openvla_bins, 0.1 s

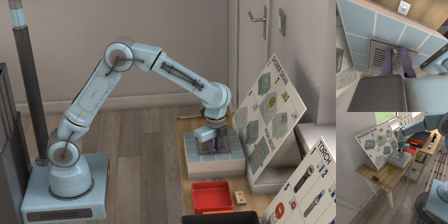R 161 116 1790, 5 87 49, -83 31 -47, 18. Base. Camera 1078, -5 -87 -49

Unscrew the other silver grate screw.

128 129 127 130 166 150 62 128 128 128
